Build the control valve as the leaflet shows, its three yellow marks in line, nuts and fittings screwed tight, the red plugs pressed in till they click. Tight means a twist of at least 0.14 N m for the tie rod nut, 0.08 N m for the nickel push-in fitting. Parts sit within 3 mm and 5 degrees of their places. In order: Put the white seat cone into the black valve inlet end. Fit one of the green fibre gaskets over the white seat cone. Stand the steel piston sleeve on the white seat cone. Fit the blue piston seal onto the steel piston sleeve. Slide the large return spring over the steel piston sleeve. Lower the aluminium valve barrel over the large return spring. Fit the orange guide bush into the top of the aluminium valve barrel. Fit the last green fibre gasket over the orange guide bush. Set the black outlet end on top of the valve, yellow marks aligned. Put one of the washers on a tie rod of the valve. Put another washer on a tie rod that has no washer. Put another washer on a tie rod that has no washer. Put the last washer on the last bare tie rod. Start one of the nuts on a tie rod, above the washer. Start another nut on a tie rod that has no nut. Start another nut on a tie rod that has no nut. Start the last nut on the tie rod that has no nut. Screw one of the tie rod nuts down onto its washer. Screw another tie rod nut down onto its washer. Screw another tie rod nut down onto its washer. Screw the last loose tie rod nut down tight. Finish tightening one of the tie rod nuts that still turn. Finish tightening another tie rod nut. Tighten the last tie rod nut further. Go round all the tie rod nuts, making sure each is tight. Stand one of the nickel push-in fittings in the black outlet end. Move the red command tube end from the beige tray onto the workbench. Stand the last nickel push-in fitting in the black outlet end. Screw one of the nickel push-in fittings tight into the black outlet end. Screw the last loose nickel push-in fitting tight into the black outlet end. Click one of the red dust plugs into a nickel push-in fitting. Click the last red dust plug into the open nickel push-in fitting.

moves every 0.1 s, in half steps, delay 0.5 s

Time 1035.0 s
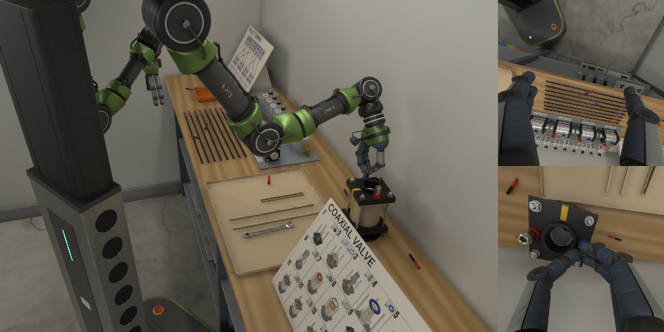C533 R592678513499600501452499588000t500491645i512508647m488508647e507636491 L409665619500600500456500590126t500575645i512426647m488426647e376650539

R494522500501528496500m500502501
R498516495501606498500m500503502
R503512491500648500500m500505504
R501508492498664499500
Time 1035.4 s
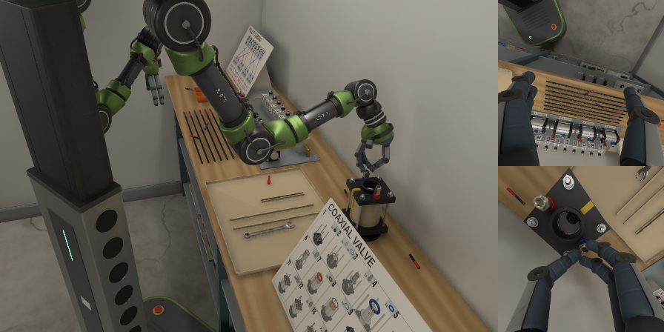C533 R593677513498600500406498534001t500492645i512514649m488505646e501640487 L409665619500600500456500590126t500575645i512426647m488426647e376650539

R496506494498654499500m500507505
R498496495496572499500m500508505
R503488497496476499500m500509505
R503486499497398501500m500507503
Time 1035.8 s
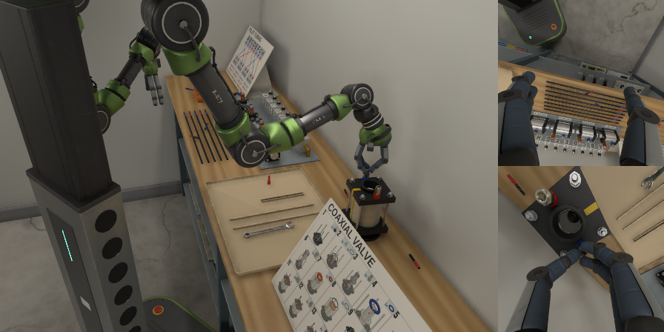C533 R592678513500600501405499532000t500491645i512508647m488504644e499641485 L409665619500600500456500590126t500575645i512426647m488426647e376650539

R499486502500366500500i500499499m500500499
R497490501499390497500i500496498m500496498
Ri500497497m500495497
Ri500499499
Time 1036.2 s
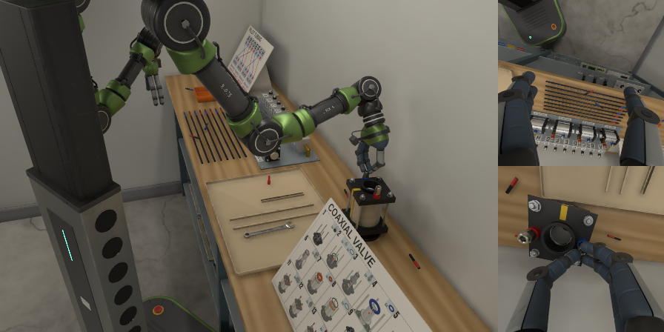C533 R592678513500600501452499588001t500491645i512508647m488510648e507636491 L409666620500600500456500590126t500575645i512426647m488426647e376650539

Ri500501500m500498499
hold
Ri500501501
R496500499500492500500
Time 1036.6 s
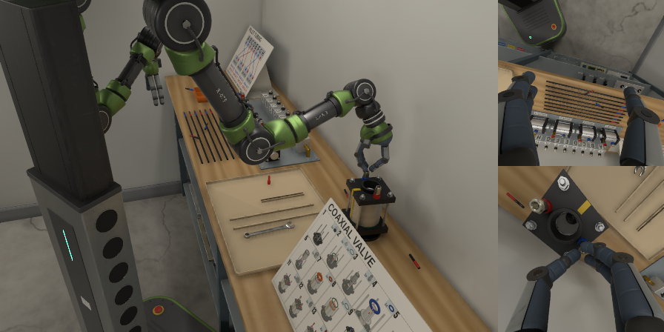C533 R592677513499600500411499545001t500491645i512507646m488511648e501640487 L409665619500600500456500590126t500575645i512426647m488426647e376650539

R496506499502450501500
R498514499502418501500
R499518497502460501500
R498518495501538498500
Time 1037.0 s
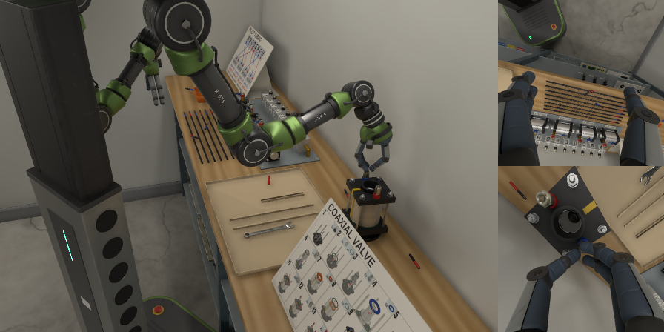C533 R593677513500600500407500538000t500491645i512507646m488508647e499641486 L410665619500600500456500590126t500575645i512426647m488426647e376650539

R499512491501610498500
R502506488500648500500m500500501
R499502489498664499500t500501501i500501501m500501502
R494498492496652499500i500502502m500500502
